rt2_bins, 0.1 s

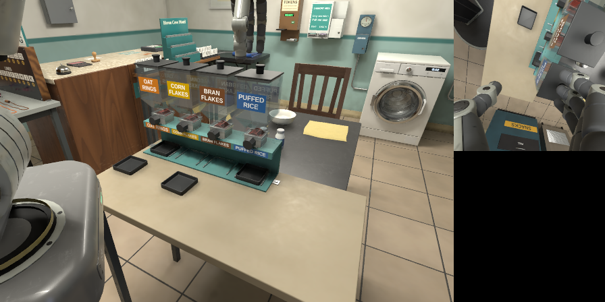R 531 285 435, 2 2 -100, 59 81 3, 102, tips 0 -64 176, 30 62 178, 0 62 178, -30 62 178. Base. Camera 224 -300 512, 35 80 -48, 91 -40 0

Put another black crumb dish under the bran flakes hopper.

0 116 125 123 128 128 142 80 128 128 128 128 128 128 128 128 128 128 128 128 128 128 128
